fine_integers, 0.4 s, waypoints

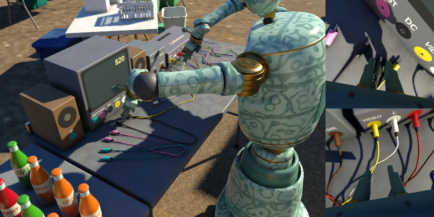R 567 -223 79, 38 0 -93, 1 -100 0, 32. L 598 297 19, 35 21 -91, 54 -84 2, 20. Base. Camera -137 1057 804, 46 -67 -59, -84 -54 -4
56727,-22344,7870,-30800,-129,-6057,3159,59785,29664,1864,-28550,-8487,-6168,1967,0,0,0

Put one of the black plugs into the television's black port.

56712,-22345,7865,-30800,-129,-6055,3160,58992,29241,1801,-28551,-8477,-6165,1968,-4,-2,-2
